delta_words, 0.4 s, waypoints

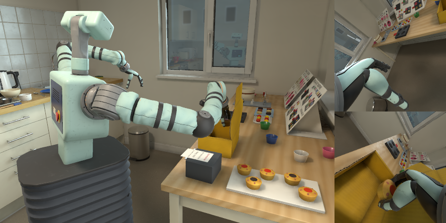R 277 385 1061, 17 98 -11, 50 1 87, 38, tips 13 13 104, 18 63 106, 4 64 105. L -207 262 1419, 0 100 0, -83 0 -56, 81, tips 13 10 103, 18 -89 104, 3 -90 105. Base. Camera 515, -1 29 96, 100 2 0

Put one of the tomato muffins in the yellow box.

R right 20 down 1 away 39 tipright 1 close 15t500503500i500498500m500499499 L right 0 tipaway 0 B500500500
